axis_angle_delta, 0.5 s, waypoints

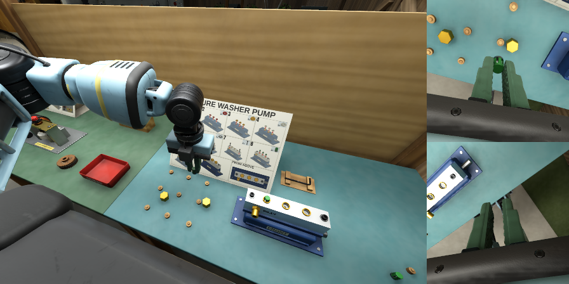R 350 -282 320, 0 -1 -100, -42 -91 0, 13. L 411 181 172, 1 1 -100, 10 -100 -1, 13. Base. Camera 155 28 547, 69 25 -68, 34 -94 0

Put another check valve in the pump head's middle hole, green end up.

right position: 0.0 0.0 0.0; rotation: -0.02 0.72 0.69 0.1
left position: 0.3 -16.2 3.7; rotation: -0.06 0.10 -0.99 3.5; gripper: 0.0
base: 0.0 0.0 0.0
